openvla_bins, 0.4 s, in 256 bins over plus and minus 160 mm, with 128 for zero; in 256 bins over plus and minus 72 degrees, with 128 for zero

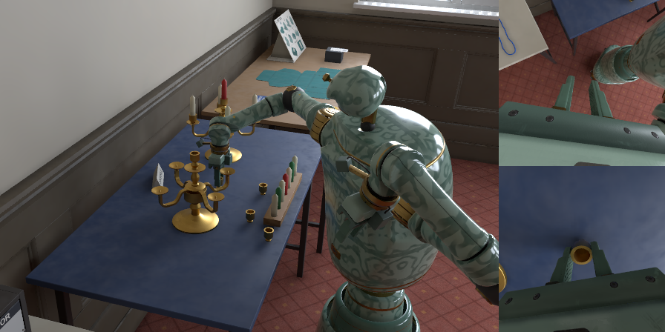R -112 55 2017, -3 89 45, 29 -42 86, 30. L 198 135 1090, -29 64 71, 80 -25 55, 26. Base. Camera 985, 3 -89 -45

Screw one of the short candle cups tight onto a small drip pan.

128 100 114 128 128 128 46 128 128 128 128 128 128 60 128 128 128
